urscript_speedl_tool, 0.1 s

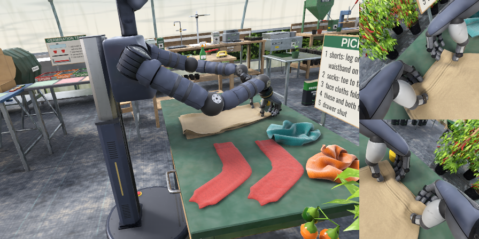R 409 479 1149, -14 98 16, 89 5 46, 32, tips 15 23 124, 21 70 125, 4 70 125, -12 68 121, -28 66 109. L 396 479 1258, -11 98 -18, -95 -5 32, 30, tips 16 -24 124, 21 -69 125, 4 -68 125, -12 -68 122, -27 -72 109. Base. Camera 1317, -3 38 92, 100 9 0

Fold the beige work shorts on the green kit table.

speedl(in_tool([0.004, -0.012, 0.002, 0.00, 0.00, 0.00]), a=5) # right
rq_move(192) # right
set_thumb([0.000, 0.000, 0.000]) # right
set_index([0.000, -0.010, 0.000]) # right
set_middle([0.000, -0.010, 0.000]) # right
set_ring([0.000, -0.015, 0.000]) # right
set_little([-0.003, -0.016, 0.000]) # right
speedl(in_tool([-0.004, 0.005, 0.008, 0.00, 0.00, 0.00]), a=5) # left
rq_move(198) # left
set_thumb([-0.008, -0.011, 0.000]) # left
set_index([0.000, 0.012, 0.000]) # left
set_middle([0.000, 0.012, 0.001]) # left
set_ring([0.000, 0.016, 0.000]) # left
set_little([0.000, 0.011, 0.000]) # left
set_base([0.000, 0.000, 0.00])
